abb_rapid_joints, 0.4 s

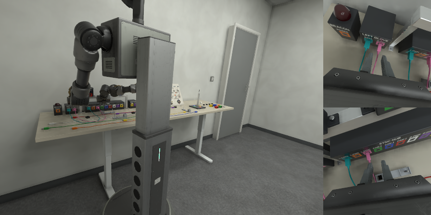R joints 39 4 -61 67 6 -72 66, 658 -61 77, 61 -15 -77, -24 -97 0, 25. L joints 28 0 -14 68 -4 -56 11, 704 162 74, 62 -9 -78, -14 -99 1, 25. Torso joints 876. Base. Camera -709 565 429, 67 -70 -23, -71 -70 6
T_ROB_R: MoveAbsJ [39.1,3.5,-61.4,67.4,6.5,-72.2,66.4], vmax, fine, tool0;
T_ROB_R: g_MoveTo 24.7;
T_ROB_L: MoveAbsJ [27.5,0.0,-14.0,68.4,-4.3,-56.3,11.4], vmax, fine, tool0;
T_ROB_L: g_MoveTo 24.7;
Set_torso [876.2];
Set_base [0.0,0.0,0.0];

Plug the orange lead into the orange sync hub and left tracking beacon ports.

T_ROB_R: MoveAbsJ [35.5,15.2,-70.9,87.9,19.1,-89.0,74.9], vmax, fine, tool0;
T_ROB_L: MoveAbsJ [19.1,4.7,-25.4,85.2,15.7,-66.1,15.7], vmax, fine, tool0;
Set_base [0.1,0.0,0.0];
